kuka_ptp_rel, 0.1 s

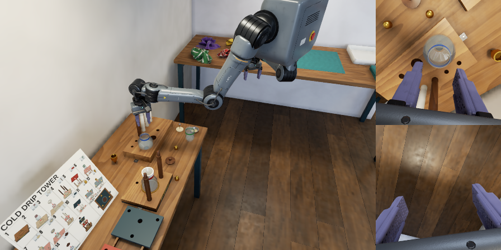R joints -6 -11 38 107 -39 -98 35, 330 -380 910, 0 0 -100, 58 82 0, 94. L joints 16 9 40 82 -15 -101 -51, 441 538 967, 0 -1 -100, 42 91 -1, 46. Torso joints 606. Base. Camera -439 1129 1763, 54 -57 -62, -73 -68 -1

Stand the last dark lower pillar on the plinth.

L: PTP_REL {A1 2.48, A2 0.87, A3 -2.72, A4 -2.97, A5 0.75, A6 0.43, A7 1.62}
